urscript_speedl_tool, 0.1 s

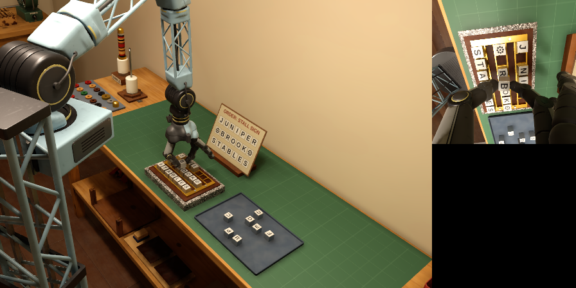R -75 992 1355, 3 100 2, 87 -4 50, 20, tips 0 -23 176, 30 111 168, 0 21 178, -30 111 168. Camera 1094, 3 56 83, 100 -5 0

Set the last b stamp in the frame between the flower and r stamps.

speedl(in_tool([0.114, -0.011, 0.011, 0.02, 0.01, -0.43]), a=5)
rq_move(246)
set_thumb([0.000, 0.000, 0.000])
set_index([0.000, 0.000, 0.000])
set_middle([0.000, 0.000, 0.000])
set_ring([0.000, 0.000, 0.000])
